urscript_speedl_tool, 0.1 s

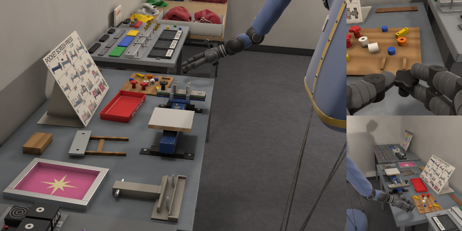R 101 723 2123, -87 50 7, 15 11 98, 18, tips 0 -23 176, 15 18 178, -15 18 178. Base. Camera 801, 2 42 91, 100 -5 0

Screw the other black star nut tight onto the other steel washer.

speedl(in_tool([0.006, 0.024, -0.014, -0.01, 0.05, -0.10]), a=5)
rq_move(249)
set_thumb([0.000, 0.000, 0.000])
set_index([0.000, 0.000, 0.000])
set_middle([0.000, 0.000, 0.000])
set_base([0.000, 0.000, 0.00])
